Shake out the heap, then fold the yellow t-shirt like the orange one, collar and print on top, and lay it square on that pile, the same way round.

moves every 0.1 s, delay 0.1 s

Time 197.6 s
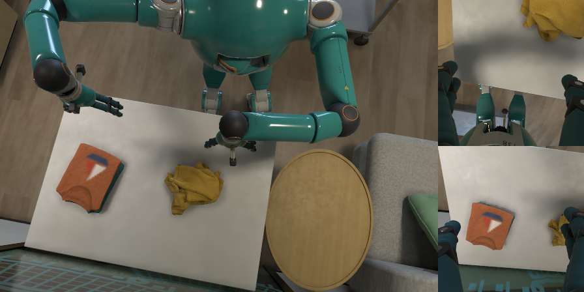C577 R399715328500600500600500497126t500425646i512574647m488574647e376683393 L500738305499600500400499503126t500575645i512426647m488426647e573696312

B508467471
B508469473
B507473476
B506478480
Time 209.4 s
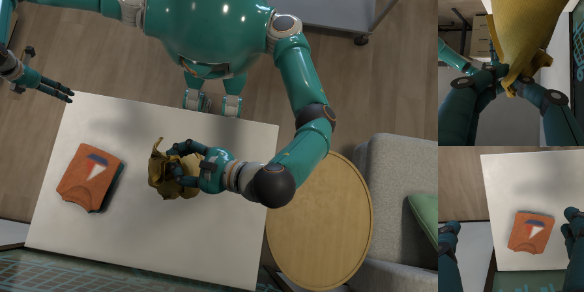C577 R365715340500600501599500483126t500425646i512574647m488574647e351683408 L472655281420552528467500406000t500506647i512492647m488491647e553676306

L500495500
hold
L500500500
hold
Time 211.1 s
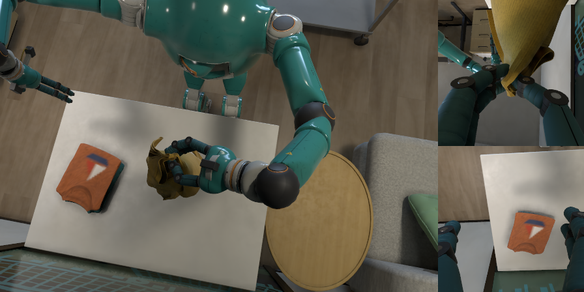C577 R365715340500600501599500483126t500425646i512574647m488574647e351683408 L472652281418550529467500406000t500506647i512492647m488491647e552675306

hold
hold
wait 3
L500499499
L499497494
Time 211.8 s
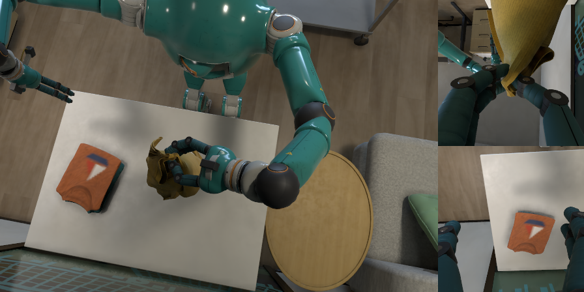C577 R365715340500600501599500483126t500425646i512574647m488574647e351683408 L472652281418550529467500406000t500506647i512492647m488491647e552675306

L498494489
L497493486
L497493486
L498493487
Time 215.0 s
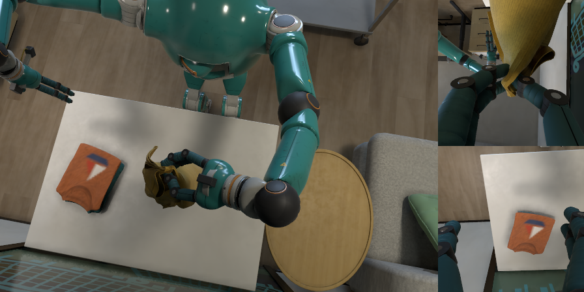C577 R365715340500600501599500483126t500425646i512574647m488574647e351684408 L471648273418550529466500406000t500506647i512492647m488491647e541667310

L500499500
L502503508
L504505512
L504505514
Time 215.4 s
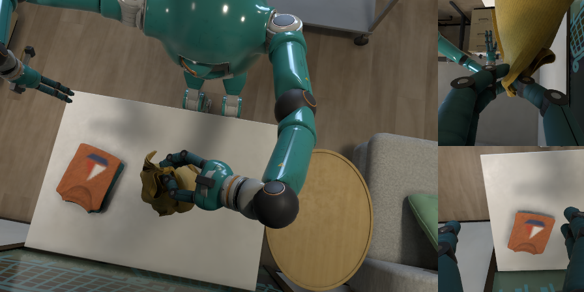C577 R365715340500600501599500483126t500425646i512574647m488574647e351684408 L471648274419550529466500406000t500506647i512492647m488491647e539666310

L502504515
L502505514
L502505513
L503505513
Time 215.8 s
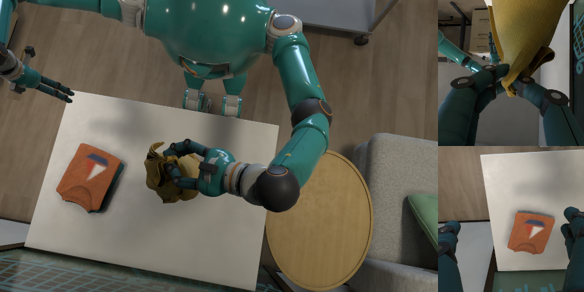C577 R365715341500600501599500483126t500425646i512574647m488574647e351684408 L472650280418550529467500406000t500506647i512492647m488491647e550672307

L503505513
L502505513
L502505513
L502505513
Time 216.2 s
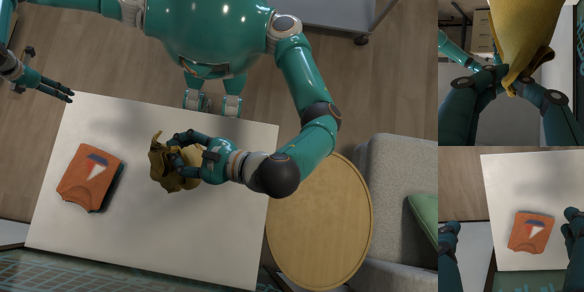C577 R365715340500600501599500483126t500425646i512574647m488574647e351684408 L473652286418550529467500406000t500506647i512492647m488491647e556676307

L503505513
L501502506
L498496488
L495491472
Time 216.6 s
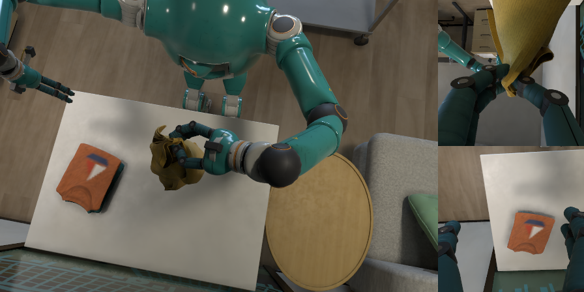C577 R365715340500600501599500483126t500425646i512574647m488574647e351684408 L474654289418550529467500406000t500506647i512492647m488492647e561679307

L494489466
L495491473
L498500495
L502506512
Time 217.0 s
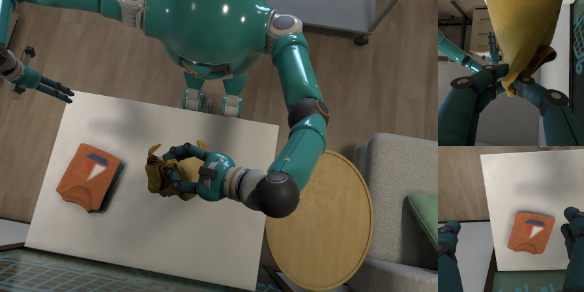C577 R365715340500600501599500483126t500425646i512574647m488574647e351684408 L471650277418550529466500406000t500506647i512492647m488492647e548672307

L504506511
hold
hold
hold
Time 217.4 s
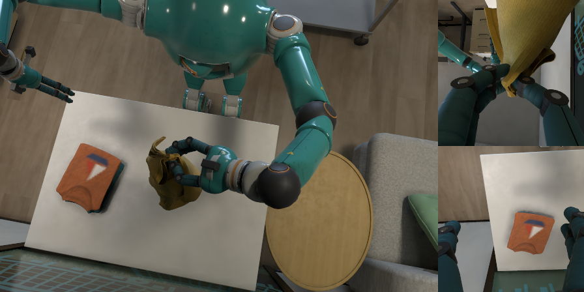C577 R365715340500600501599500483126t500425646i512574647m488574647e351684408 L472652281418550529467500406000t500506647i512492647m488492647e553675307

hold
hold
hold
R500501498499501500500
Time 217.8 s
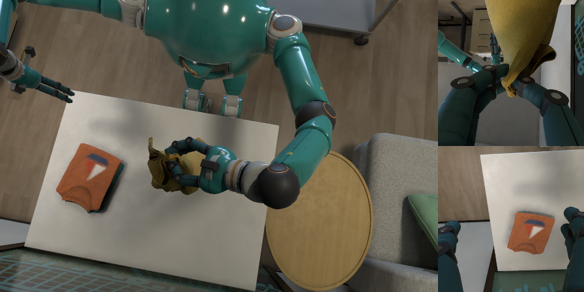C577 R365715340500600501599500483126t500425646i512574647m488574647e351684408 L472652281418550529467500406000t500506647i512492647m488492647e553675307

R501501495498503500500
R501502492497505500500
R502503489496507500500
R502504486495509500500
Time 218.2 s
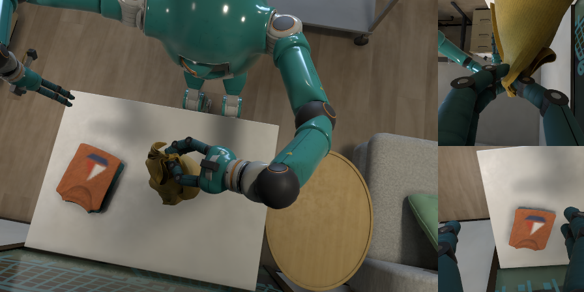C577 R365716338500600497597500478126t500425646i512574647m488574647e351684408 L472652281418550529467500406000t500506647i512492647m488492647e553675307

R503504483494511500500
R503504480493513500500
R504504476491514499500
R505503473489516498500
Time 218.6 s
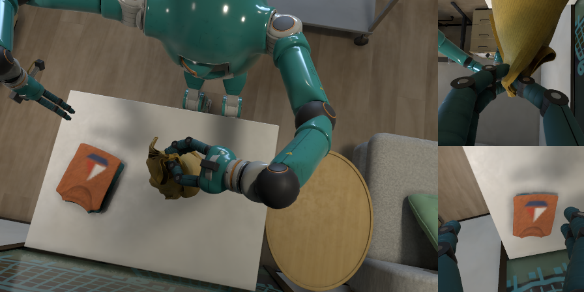C577 R366718330498599488592497461126t500425646i512574647m488574647e351683406 L472652281418550529467500406000t500506647i512492647m488492647e553675307

R505503472489518498500
R506502469488519497500
R507501467486519496500
R508499466485519494500
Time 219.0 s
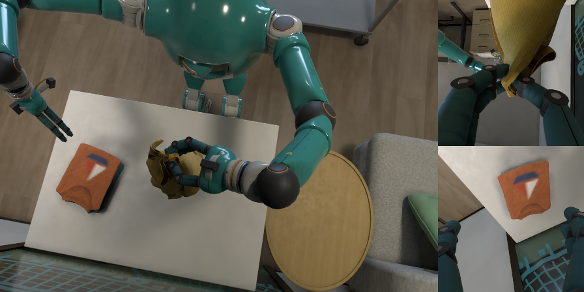C577 R369719317497596472578485440126t500425646i512574647m488574647e351683402 L472652281418550529467500406000t500506647i512492647m488492647e553675307

R509497465484520492500
R510495464483520491500e503496493
R511493464482520489500e504494493
R512490464482520487500e505493493 L500500500
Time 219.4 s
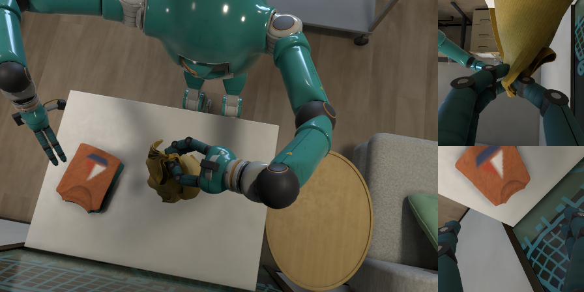C577 R373717301496587451555461426126t500425646i512574647m488574647e352682399 L472652281418550529466500406000t500506647i512492647m488492647e553674307

R513489465482519485500e504494493
R515485465481517484500e504493493
R517484468481515481500e505492493
R518482471482514479500e505491495
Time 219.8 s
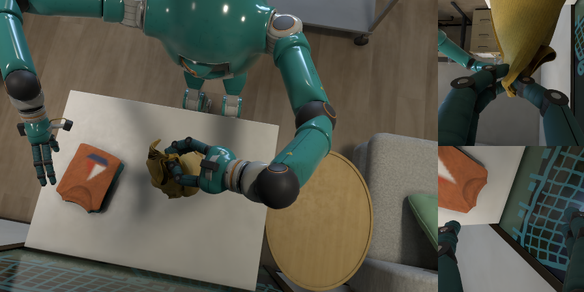C577 R379711285499572431523433429126t500425646i512574647m488574647e354679395 L472652281418550529467500406000t500506647i512492647m488492647e553674307

R519480474482512478500e505492496
R520478476483509477500e505491496
R517478478483506476500e504492498
R512478480483504475500e504492500
